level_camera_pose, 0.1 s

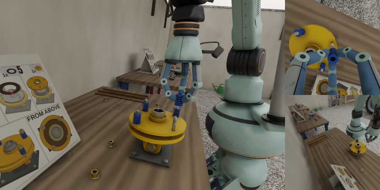R 112 118 430, 8 100 -1, -39 2 -92, 17, tips 0 -16 146, 15 9 146, -15 8 146. Base. Camera 1145, 3 28 96, 99 -11 0
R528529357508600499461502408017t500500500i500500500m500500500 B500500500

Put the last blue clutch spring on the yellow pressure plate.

R528534358507600499461502408002t500507497i490496495m510494495
